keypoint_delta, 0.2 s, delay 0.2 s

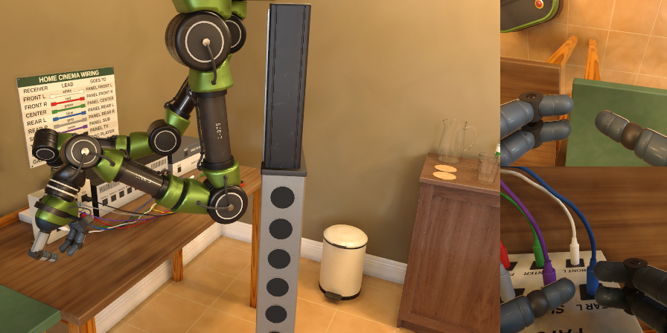R -599 599 1258, -13 99 -5, -36 -9 -93, 14, tips 0 -15 127, 12 16 131, -12 16 130. L -394 497 791, -9 99 9, -42 5 -91, 18, tips 0 18 129, 12 -17 131, -12 -17 131. Base. Camera 726, 1 33 94, 100 -3 0

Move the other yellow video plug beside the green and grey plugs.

R558461601493500508508500487t500495502i500503500m500504500 L435516566502501505514498508t500500500i500500500m500500500 B500500500
